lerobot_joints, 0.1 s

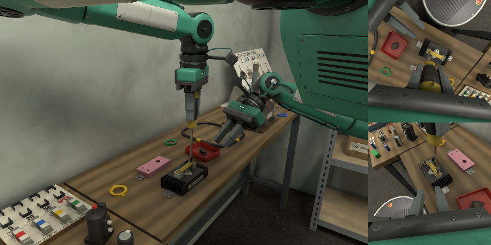R joints 9 21 -39 120 -124 72 -39, 391 30 103, 2 77 -64, 100 -3 -1, 24. L joints 89 36 -105 126 80 -79 -53, 420 111 190, 0 2 -100, -58 81 1, 31. Torso joints 689. Camera -116 492 414, 78 -51 -35, -55 -83 0
{"right_j1.pos": 8.8, "right_j2.pos": 21.4, "right_j3.pos": -38.8, "right_j4.pos": 119.8, "right_j5.pos": -124.1, "right_j6.pos": 71.9, "right_j7.pos": -39.4, "right_grip.pos": 22, "left_j1.pos": 89.1, "left_j2.pos": 36.1, "left_j3.pos": -104.7, "left_j4.pos": 126.0, "left_j5.pos": 80.3, "left_j6.pos": -79.0, "left_j7.pos": -53.5, "left_grip.pos": 28, "t1.pos": 688.8}

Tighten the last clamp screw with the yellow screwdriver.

{"right_j1.pos": 9.3, "right_j2.pos": 21.3, "right_j3.pos": -38.7, "right_j4.pos": 120.6, "right_j5.pos": -124.0, "right_j6.pos": 72.7, "right_j7.pos": -38.4, "right_grip.pos": 22, "left_j1.pos": 91.4, "left_j2.pos": 36.1, "left_j3.pos": -106.8, "left_j4.pos": 126.4, "left_j5.pos": 80.9, "left_j6.pos": -77.4, "left_j7.pos": -82.2, "left_grip.pos": 0, "t1.pos": 681.0}
